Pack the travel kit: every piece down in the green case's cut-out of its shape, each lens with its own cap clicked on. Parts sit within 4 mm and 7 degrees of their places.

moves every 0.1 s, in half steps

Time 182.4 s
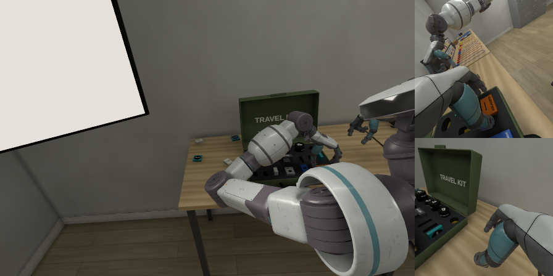C530 R667670492457590489474500596040t522516653i521599655m509554593e771626384 L611676459501600498400501499068t521486653i534399655m509398655e491665420

L418472492500474500500
L398482490500466500500
L386492489500462500500
L382496489500460500500e400476405
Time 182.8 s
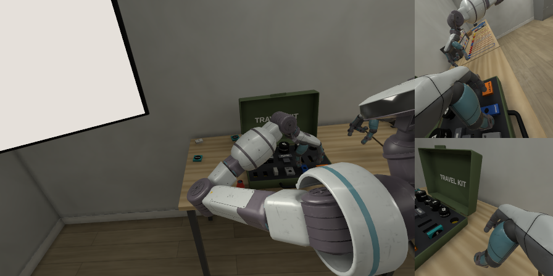C530 R667670492457590489474500596040t522516653i521599655m509554593e771626384 L590671458502600499403501475068t521486653i534399655m509398655e473662406

L380498488500460502500
L380500488500460502500
L384502489500460502500
L388502490500462502500
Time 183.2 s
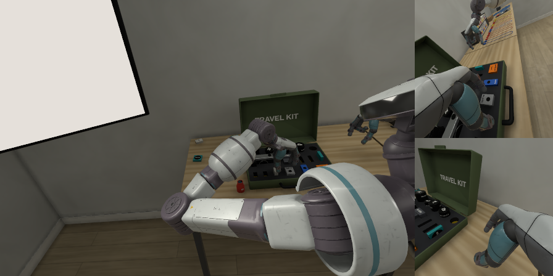C530 R667670492457590489474500596040t522516653i521599655m509554593e771626384 L564671455501600499415501447068t521486653i534399655m509398655e453656382

L395500492502464502500
L400500490502466502500
L394502489500464500500
L386502489500462500500e454428390
